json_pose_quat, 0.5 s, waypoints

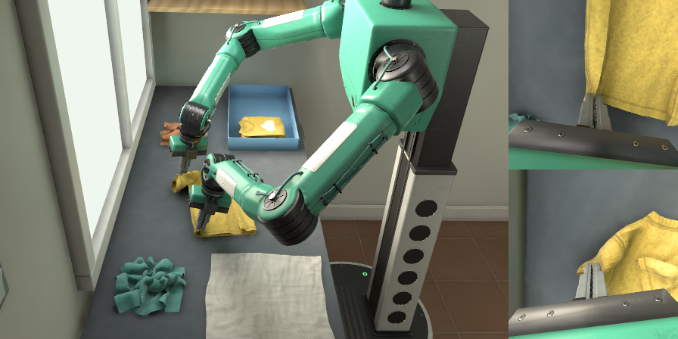R 616 -88 855, 22 -10 -97, -92 -36 -17, 1. L 546 143 819, 28 -1 -96, -96 -9 -27, 3. Base. Camera 460 1300 1782, -4 -83 -55, -100 3 3
{"right": {"position": [0.616, -0.088, 0.855], "rotation": [0.020, -0.817, 0.564, -0.118], "gripper": 0.001}, "left": {"position": [0.546, 0.143, 0.819], "rotation": [0.090, -0.730, 0.669, -0.106], "gripper": 0.003}, "base": [0.000, 0.000, 0.000]}

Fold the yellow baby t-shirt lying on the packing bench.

{"right": {"position": [0.576, -0.091, 0.875], "rotation": [0.050, -0.753, 0.630, -0.185], "gripper": 0.000}, "left": {"position": [0.530, 0.142, 0.828], "rotation": [0.143, -0.714, 0.664, -0.173], "gripper": 0.006}}
